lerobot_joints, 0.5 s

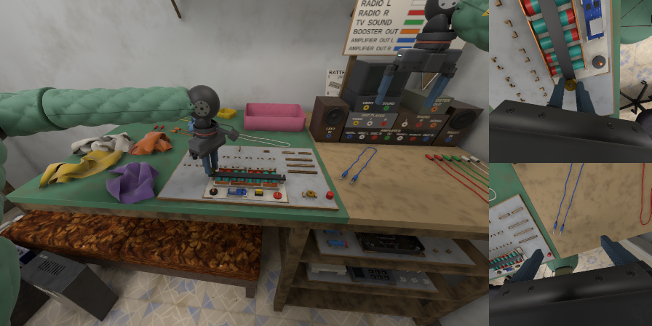R joints 100 52 -70 102 -78 115 -126, 727 -305 1087, 0 0 -100, 0 -100 0, 110. L joints 106 58 -96 129 101 -90 -40, 585 221 882, 0 0 -100, -93 36 0, 22. Torso joints 454. Base. Camera 147 18 1231, 80 17 -57, 21 -98 0
{"right_j1.pos": 100.0, "right_j2.pos": 51.7, "right_j3.pos": -70.1, "right_j4.pos": 101.8, "right_j5.pos": -77.6, "right_j6.pos": 115.4, "right_j7.pos": -126.2, "right_grip.pos": 100, "left_j1.pos": 105.9, "left_j2.pos": 57.9, "left_j3.pos": -96.5, "left_j4.pos": 129.3, "left_j5.pos": 100.6, "left_j6.pos": -90.0, "left_j7.pos": -40.0, "left_grip.pos": 20, "t1.pos": 454.2, "forward.pos": 0.0, "left.pos": 0.0, "turn_left.pos": 0.0}

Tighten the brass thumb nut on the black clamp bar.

{"right_j1.pos": 99.9, "right_j2.pos": 51.8, "right_j3.pos": -70.2, "right_j4.pos": 101.8, "right_j5.pos": -77.7, "right_j6.pos": 115.3, "right_j7.pos": -126.1, "right_grip.pos": 100, "left_j1.pos": 103.6, "left_j2.pos": 57.9, "left_j3.pos": -94.0, "left_j4.pos": 129.3, "left_j5.pos": 99.9, "left_j6.pos": -91.1, "left_j7.pos": -101.6, "left_grip.pos": 0, "t1.pos": 455.3, "forward.pos": 0.0, "left.pos": 0.0, "turn_left.pos": 0.0}
